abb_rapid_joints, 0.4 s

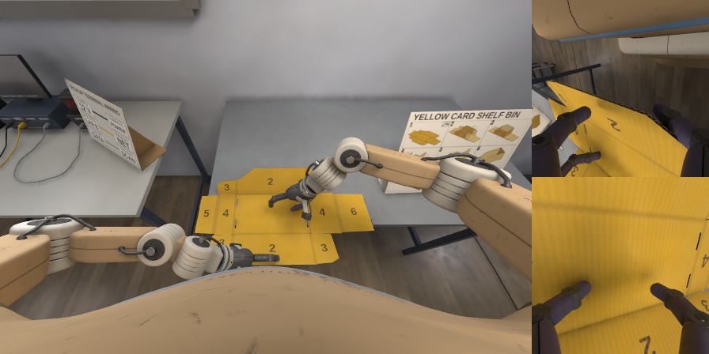R joints 57 23 -81 89 -61 -19 53, 346 -61 835, 2 41 -91, 0 91 41, 69, tips 0 -42 146, 0 43 147. L joints 34 33 -94 119 -22 -41 37, 174 5 832, 9 -64 -77, 3 77 -64, 72, tips 0 46 146, 0 -42 146. Torso joints 578. Base. Head 0 57. Camera 84 1 1434, 54 0 -84, 0 -100 0
T_ROB_R: MoveAbsJ [56.6,22.6,-81.4,89.4,-60.8,-18.8,52.9], vmax, fine, tool0;
T_ROB_R: g_MoveTo 69.3;
T_ROB_R: Set_thumb [0.0,-42.4,145.7];
T_ROB_R: Set_index [0.0,43.5,147.0];
T_ROB_L: MoveAbsJ [34.0,32.5,-93.9,118.8,-22.4,-40.8,36.7], vmax, fine, tool0;
T_ROB_L: g_MoveTo 72.2;
T_ROB_L: Set_thumb [0.0,46.5,145.8];
T_ROB_L: Set_index [0.0,-42.3,146.2];
Set_torso [578.2];
Set_base [0.0,0.0,0.0];
Set_head [-0.1,57.0];

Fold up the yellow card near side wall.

T_ROB_R: MoveAbsJ [55.1,23.3,-81.7,88.6,-58.4,-18.3,50.4], vmax, fine, tool0;
T_ROB_R: g_MoveTo 79.6;
T_ROB_R: Set_thumb [0.0,-52.8,146.6];
T_ROB_R: Set_index [0.0,43.2,147.0];
T_ROB_L: MoveAbsJ [50.5,30.0,-88.3,126.3,-45.0,-38.2,64.9], vmax, fine, tool0;
T_ROB_L: g_MoveTo 67.4;
T_ROB_L: Set_thumb [0.0,41.3,145.8];
T_ROB_L: Set_index [0.0,-43.2,146.9];
Set_base [0.0,0.1,0.0];
